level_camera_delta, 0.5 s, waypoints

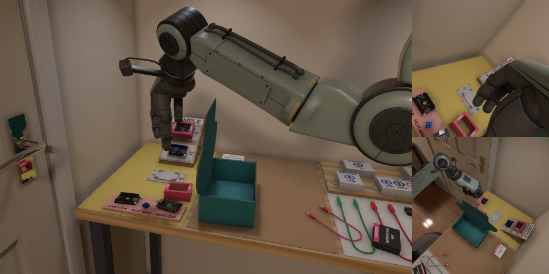R -88 257 645, 0 100 -1, -26 1 97, 53, tips 20 18 149, 31 89 150, 8 90 150, -13 49 80. Base. Camera 472, 1 37 93, 100 -4 0

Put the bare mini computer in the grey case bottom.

R484592492500550500488t500508499i500498499m500498499r500500500
